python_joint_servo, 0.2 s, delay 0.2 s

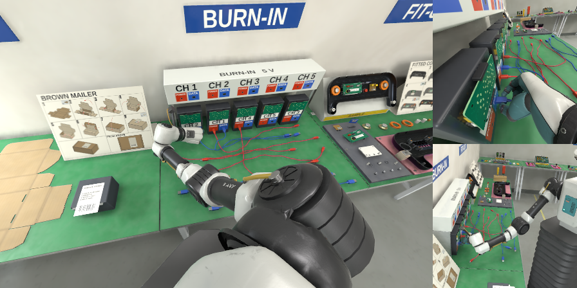R joints 35 7 44 -47 -87 156, 528 -469 48, 40 -51 -76, -77 -64 2, 6, tips 11 33 122, 16 63 126, 7 45 62, -10 43 56, -22 42 51. Torso joints 370. Base. Head -49 49. Camera 55 -63 688, 42 -49 -76, -75 -66 2
arm.servo_j([0.617, 0.128, 0.775, -0.829, -1.521, 2.722])
arm.gripper.move(0.006)
arm.move_thumb(0.011, 0.033, 0.122)
arm.move_index(0.016, 0.063, 0.126)
arm.move_middle(0.007, 0.045, 0.062)
arm.move_ring(-0.010, 0.043, 0.056)
arm.move_little(-0.022, 0.042, 0.051)
torso.move(0.370)
base.move(0.000, 0.000, 0.000)
head.move(-0.851, 0.848)

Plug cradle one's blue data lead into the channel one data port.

arm.servo_j([0.444, 0.126, 1.150, -0.829, -1.658, 2.458])
arm.gripper.move(0.013)
arm.move_thumb(0.014, 0.028, 0.124)
arm.move_index(0.015, 0.066, 0.125)
arm.move_middle(0.006, 0.044, 0.071)
arm.move_ring(-0.010, 0.040, 0.062)
arm.move_little(-0.021, 0.039, 0.058)
